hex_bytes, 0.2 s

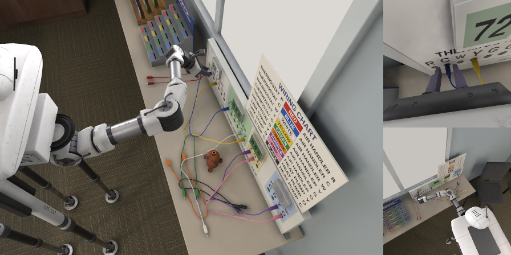R 74 967 919, 67 70 22, 31 0 -95, 28. Base. Camera 1850, 0 85 53, 100 0 0

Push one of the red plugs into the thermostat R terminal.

81C7E770887980278CAC8800800800
